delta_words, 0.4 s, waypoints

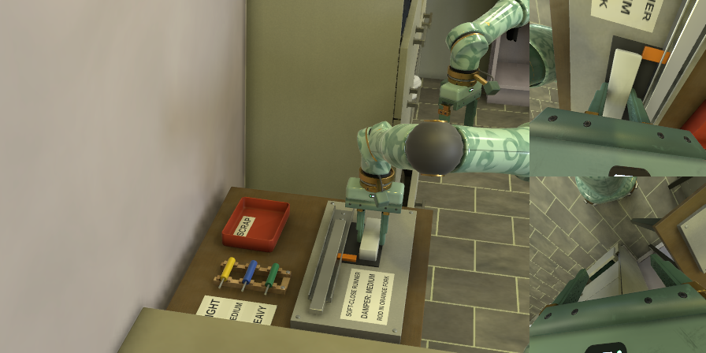R 450 832 1833, 0 100 0, -65 0 -76, 110. L 234 941 1544, 0 100 -1, -98 0 21, 34. Base. Camera 981, 1 46 89, 100 -2 0

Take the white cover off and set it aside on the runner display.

L right 5 up 30 ccw 1 close 10 B500500500
